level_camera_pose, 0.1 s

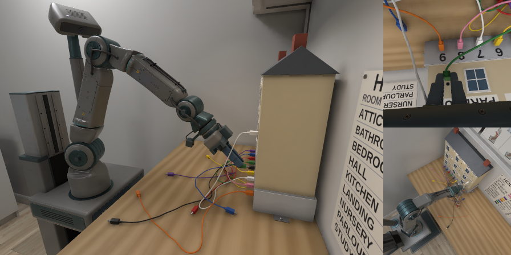R 141 260 540, 66 72 -21, 32 -1 95, 11. Base. Camera 1268, 0 26 96, 100 2 0
R535565385566572479532499595011 B500500500

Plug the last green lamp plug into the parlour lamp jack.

R536565385566572479532499595000
